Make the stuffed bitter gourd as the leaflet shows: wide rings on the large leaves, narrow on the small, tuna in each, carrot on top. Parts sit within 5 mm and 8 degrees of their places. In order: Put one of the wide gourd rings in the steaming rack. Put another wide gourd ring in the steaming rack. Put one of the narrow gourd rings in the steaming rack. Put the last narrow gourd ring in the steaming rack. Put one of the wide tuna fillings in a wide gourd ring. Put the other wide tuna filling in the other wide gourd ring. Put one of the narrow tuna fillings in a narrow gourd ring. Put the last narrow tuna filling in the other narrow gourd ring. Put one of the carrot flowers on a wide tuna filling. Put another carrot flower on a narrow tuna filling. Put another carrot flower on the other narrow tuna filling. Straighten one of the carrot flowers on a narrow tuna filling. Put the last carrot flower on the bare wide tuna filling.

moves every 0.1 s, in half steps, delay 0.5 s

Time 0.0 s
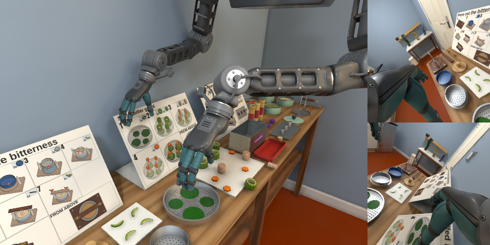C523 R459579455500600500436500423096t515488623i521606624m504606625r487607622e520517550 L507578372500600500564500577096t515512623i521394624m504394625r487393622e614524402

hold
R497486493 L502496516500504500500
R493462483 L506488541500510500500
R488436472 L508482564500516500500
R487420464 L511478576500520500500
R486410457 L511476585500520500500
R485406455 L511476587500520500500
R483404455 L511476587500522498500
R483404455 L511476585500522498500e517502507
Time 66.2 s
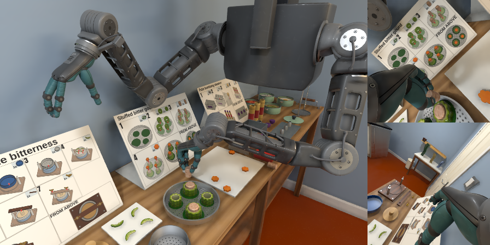C523 R429548399500600500436500423096t515488623i521606624m504606625r487607622e467561480 L502620433490599491569500428017t515470624i524438625m507438625r490457556e608587401

hold
hold
Lt502487496m499508497
hold
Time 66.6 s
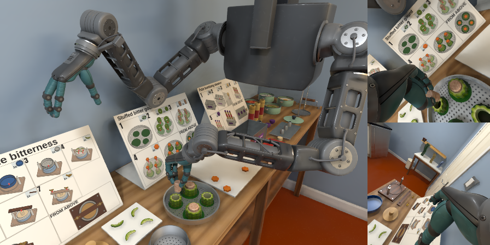C523 R429548399500600500436500423096t515488623i521606624m504606625r487607622e467561480 L493622415490599491569500428017t515470624i524438625m507438625r490457556e601583394

hold
L500502500
L500506500
L500510502498500500500
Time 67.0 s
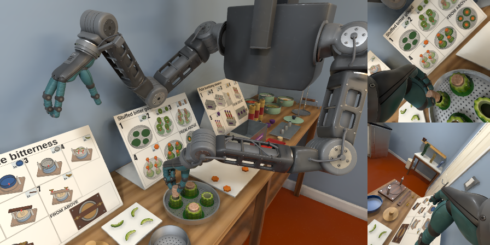C523 R429548399500600500436500423096t515488623i521606624m504606625r487607622e467561480 L492623413490599491569500428017t515470624i524438625m507438625r490457556e600582394

L500512502
L500512500
L500512500498500500500
L500512500
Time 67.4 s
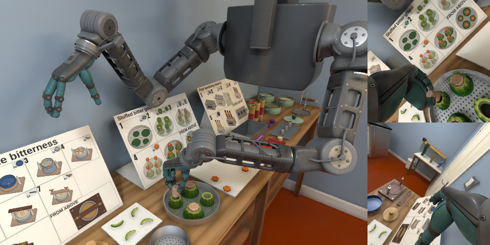C523 R429548399500600500436500423096t515488623i521606624m504606625r487607622e467561480 L492624413490599490570500428016t516470624i524438625m506439625r490457556e600582394

L500512502
L500512500
L500512500
L500510500
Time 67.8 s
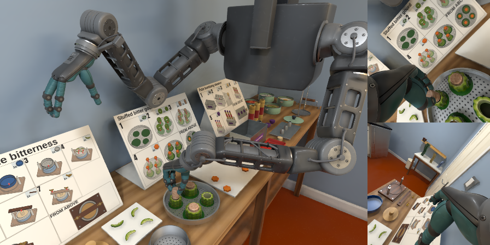C523 R429548399500600500436500423096t515488623i521606624m504606625r487607622e467561479 L492626413490599490570499428016t516470624i524438625m506439625r490457556e600583394

L500510500
L500512500
L500512500
L500510500t500488496
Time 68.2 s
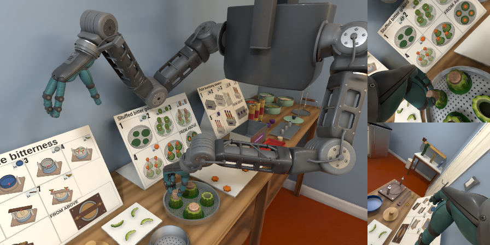C523 R429548399500600500436500423096t515488623i521606624m504606625r487607622e467561479 L492629413490599489569499428016t516470624i524438625m506439625r490457556e600583395

L500500500
L502498498i499504499m500506497
hold
hold
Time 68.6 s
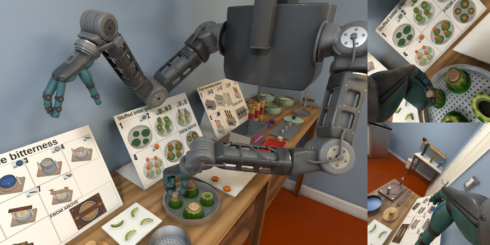C523 R429548399500600500436500423096t515488623i521606624m504606625r487607622e467561480 L492631413490599489570499428016t516470624i524438625m506439625r490457556e600583396

hold
hold
Lt500493498i499503499m500504498
L500498500t500499500i500501500m500501500
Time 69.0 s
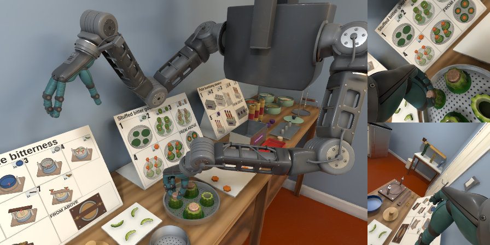C523 R429548399500600500436500423096t515488623i521606624m504606625r487607622e467561480 L492631413490599489570499428017t516470624i524438625m506439625r490457556e600583396

Lt500502500i500498500m500498500
L500494500t500504500i500496500m500496500
L500482500t500508500i500490500m500489500r500501502
L500466500500498500500t499508500i500491500m500489500r500501505
L504452503504492501500t499505500m500493500r500503506
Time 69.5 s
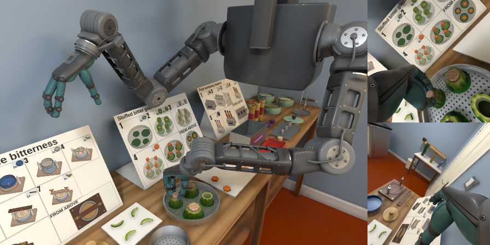C523 R429548399500600500436500423096t515488623i521606624m504606625r487607622e467561480 L492631413490599489570499428017t516470624i524438625m506439625r490457556e600583396

L511444506508486501500r500502506
L526454512512480502500r500501505
L538468516514478500500r500500504e547510499
L542484519512480500500e548510501
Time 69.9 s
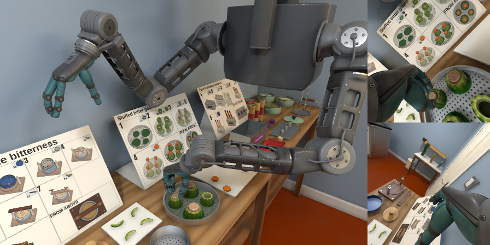C523 R429548399500600500436500423096t515488623i521606624m504606625r487607622e467561480 L492628413490599489570499428030t516476624i524431625m506431625r490458557e601583395

L534494515508484501500
L521500511506490501500
hold
hold
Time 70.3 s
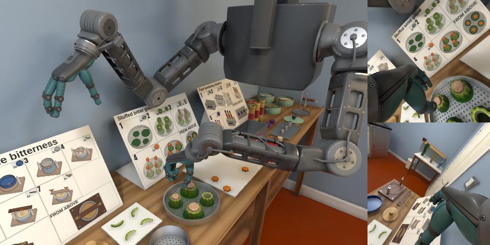C523 R429548399500600500436500423096t515488623i521606624m504606625r487607622e467561479 L496618415490599494578504437038t515480624i524427625m506427625r490460564e604584395

hold
hold
Lt500503501i499495502m500504498
Lt500513502i497484502m499517487
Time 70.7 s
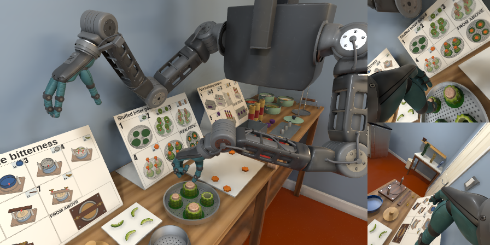C523 R429548399500600500436500423096t515488623i521606624m504606625r487607622e467561479 L502616418490599499584508446038t515480624i524427625m506427625r490460566e613586396

Lt500524501i496475501m499528467
Lt500527498i495474497m500523458
Lt500520497i494483496m501512465
Lm501502481
Lm501500492
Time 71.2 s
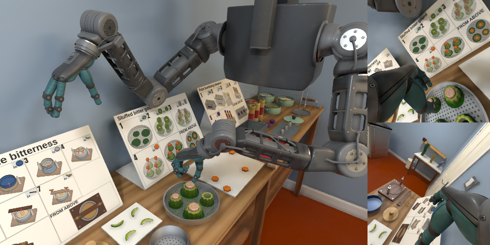C523 R429548399500600500436500423096t515488623i521606624m504606625r487607622e467561479 L502616418490600499584508446040t515482625i524424626m506429624r490460566e613586396

hold
L504502503t500495501i499505501
L524502512504492499500t500484501i499512501
L551500522510482500500i500512501
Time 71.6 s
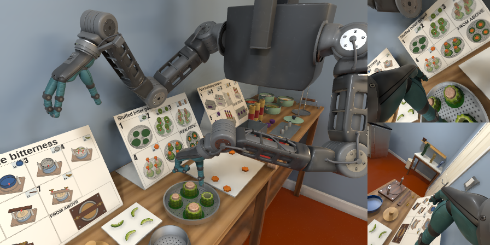C523 R429548399500600500436500423096t515488623i521606624m504606625r487607622e467561479 L502616418490600499583508446068t515510624i517397625m506456579r490460566e613586396

L574500532516474500500t500488500
L587502538518470501500t500488500i500508499
L591500540520468501500t500486500i500510499
L591500542520468501500t500488500i500510500
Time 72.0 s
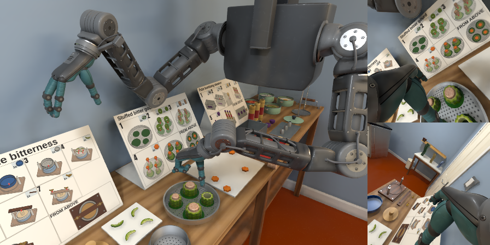C523 R429548399500600500436500423096t515488623i521606624m504606625r487607622e467561479 L503617418490600499584508446066t515509624i515400626m506456574r490460566e614586396

L591502540518468501500t500496500i500506500
L593502540518468501500t500498500i500505500e619466571
L593502542520468501500t500498500i500505500
L593502542520468501500t500498500
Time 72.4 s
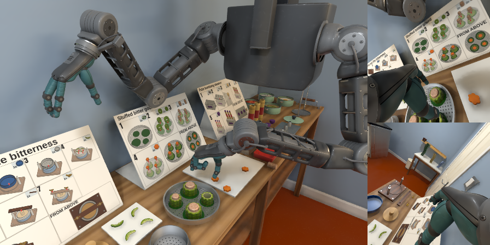C523 R429548399500600500436500423096t515488623i521606624m504606625r487607622e467561479 L519617426489599509593514465042t515491624i515413626m506456574r490460566e631588403

L593502540518468501500
L593502542518468501500t500496499i500505499
L592502544520468501500t500499500i499500500
L589502542518470501500i500499500
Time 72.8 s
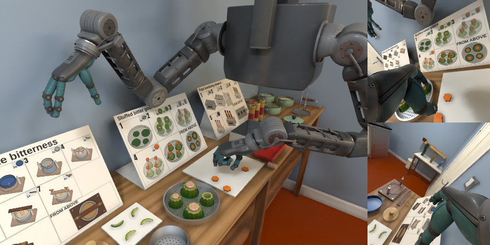C523 R429548399500600500436500423096t515488623i521606624m504606625r487607622e467561479 L539616435484596521598518492029t515483624i515422625m506456574r490460566e657584416

L568502531514478500500t500502500
L543500521508484499500t500501500
L530500515506488499500
L530502513506488499500e520464487
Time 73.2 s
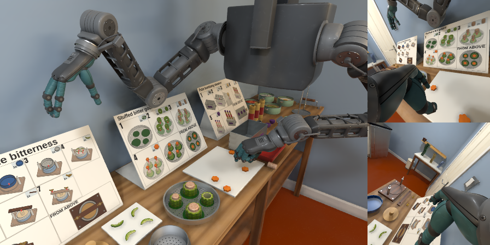C523 R429548399500600500436500423096t515488623i521606624m504606625r487607622e467561479 L559616445477592530597518518024t515480624i515427625m506456574r490460566e680567431

L532504513506490499500e521474444
L532502513506490501500e516478432
L532500515506488501500e510480433
L534500517508488501500e506482434
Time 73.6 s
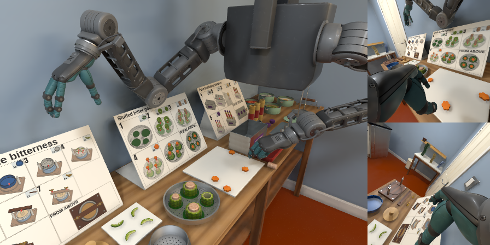C523 R429548399500600500436500423096t515488623i521606624m504606625r487607622e467561480 L572616451471589535592516535026t515481624i515425625m506456574r490460566e693548442

L532500515508488501500e503484440
L532500515508488501500e502484450
L532500515508488501500e502484460
L544502519508486499500e500482460
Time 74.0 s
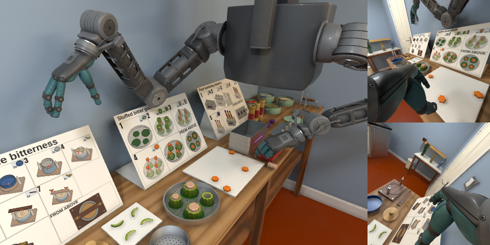C523 R429548399500600500436500423096t515488623i521606624m504606625r487607622e467561480 L578617454468588536589515543026t515481624i515425625m506456574r490460566e696541434

L563502528512478500500e499480453
L570508531516472500500e494490457
L553534524520470503500e491516480
L528560514518472503500e489538506
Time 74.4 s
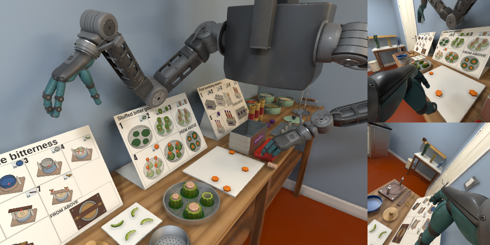C523 R429548399500600500436500423096t515488623i521606624m504606625r487607622e468561480 L585617457464585538585512552026t515481624i515425625m506456574r490460566e698537421

L509564505516476500500e486546514
L504552501512482500500e486540510
L502528498e491522505
L500508500
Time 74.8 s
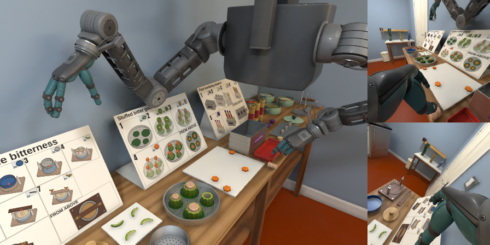C523 R429549399500600500436500423096t515488623i521606624m504606625r487607622e467561479 L598618463458581540575507566026t515481624i515425625m506456574r490460566e697534412

hold
hold
hold
L498518502500498500500i500501500e493516503
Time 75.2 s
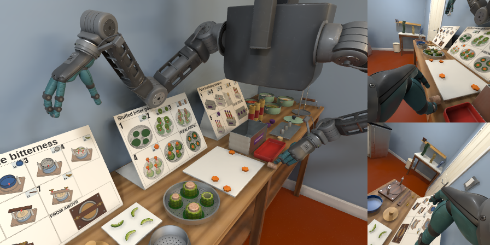C523 R429548399500600500436500423096t515488623i521606624m504606625r487607622e467561480 L600630464450577540563500578026t515481624i515425625m506456574r490460566e695542413

L493536505500496500500t500495500i500505500e487532506
L491540505t500497500i500504500e486532510
L493532503t500495500i500504500
L500518502t500501500i499500500
L500506500t500500501
